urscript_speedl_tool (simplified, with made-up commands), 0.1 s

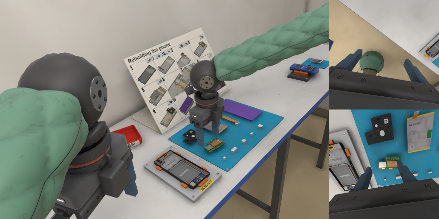R 73 518 670, 0 100 0, 71 0 70, 65. L -123 326 249, 0 100 0, 41 0 91, 110. Camera 569, -7 51 86, 99 13 0

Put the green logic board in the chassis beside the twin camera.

right: speedl(in_tool([-0.021, 0.043, 0.034, 0.04, 0.03, 0.47]), a=5)
right: rq_move(103)
left: speedl(in_tool([0.000, 0.000, 0.000, 0.00, 0.00, 0.00]), a=5)
left: rq_move(0)
